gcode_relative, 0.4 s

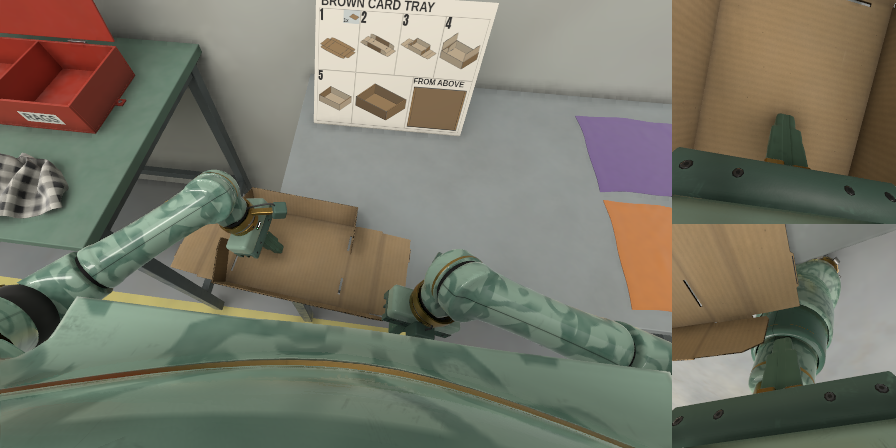R 198 -95 832, -16 23 -96, -11 -97 -22, 0. L 342 169 797, -1 -35 -94, -100 9 -2, 0. Base. Head 7 63. Camera 112 7 1400, 45 5 -89, 12 -99 0

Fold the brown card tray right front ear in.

T1 G91 G1 X-10.4 Y35.2 Z-1.4 A2.1 B0.9 C-0.1 S0.0
T2 G91 G1 X0.0 Y0.0 Z0.0 A0.0 B0.0 C0.0 S0.2
